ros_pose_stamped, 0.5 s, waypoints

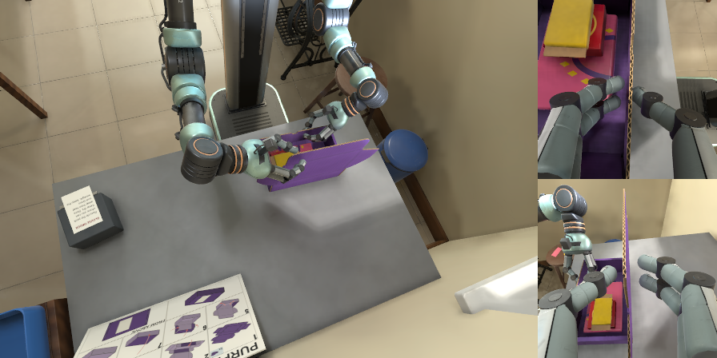R 592 -103 277, 3 91 -42, 100 -4 -1, 22, tips 0 -20 145, 12 19 146, -12 20 146. L 437 44 57, -3 -67 -74, -100 4 0, 7, tips 0 12 145, 12 -11 147, -12 -14 146. Base. Camera 812 -309 895, -28 20 -94, 30 95 11
right_pose: {position: {x: 0.5918, y: -0.1032, z: 0.2774}, orientation: {x: -0.610, y: -0.584, z: -0.383, w: 0.376}}
right_gripper: {position: 0.0223}
right_thumb: {thumb_x: 0.0000, thumb_y: -0.0199, thumb_z: 0.1451}
right_index: {index_x: 0.0115, index_y: 0.0188, index_z: 0.1463}
right_middle: {middle_x: -0.0115, middle_y: 0.0202, middle_z: 0.1461}
left_pose: {position: {x: 0.4375, y: 0.0437, z: 0.0571}, orientation: {x: 0.648, y: -0.673, z: 0.247, w: 0.258}}
left_gripper: {position: 0.0074}
left_thumb: {thumb_x: 0.0000, thumb_y: 0.0120, thumb_z: 0.1453}
left_index: {index_x: 0.0115, index_y: -0.0110, index_z: 0.1466}
left_middle: {middle_x: -0.0115, middle_y: -0.0142, middle_z: 0.1463}
base: {forward: 0.0000, left: 0.0000, turn_left: 0.000}

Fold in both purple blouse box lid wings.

right_pose: {position: {x: 0.5917, y: -0.1028, z: 0.2776}, orientation: {x: -0.610, y: -0.583, z: -0.383, w: 0.376}}
right_gripper: {position: 0.0085}
right_thumb: {thumb_x: 0.0000, thumb_y: -0.0123, thumb_z: 0.1451}
right_index: {index_x: 0.0115, index_y: 0.0115, index_z: 0.1463}
right_middle: {middle_x: -0.0115, middle_y: 0.0129, middle_z: 0.1461}
left_pose: {position: {x: 0.4375, y: 0.0439, z: 0.0572}, orientation: {x: 0.647, y: -0.673, z: 0.247, w: 0.258}}
left_gripper: {position: 0.0016}
left_thumb: {thumb_x: 0.0000, thumb_y: 0.0124, thumb_z: 0.1455}
left_index: {index_x: 0.0115, index_y: -0.0077, index_z: 0.1460}
left_middle: {middle_x: -0.0115, middle_y: -0.0069, middle_z: 0.1464}
